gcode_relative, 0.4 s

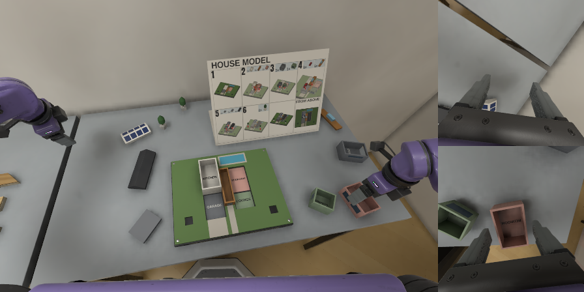R 335 -443 861, 0 0 -100, 29 -96 0, 78. L 544 483 933, 31 16 -94, 81 46 35, 76. Base. Head -1 55. Camera 122 -2 1434, 57 -1 -82, -3 -100 0

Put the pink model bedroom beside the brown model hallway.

T1 G91 G1 X0.1 Y-0.1 Z-8.3
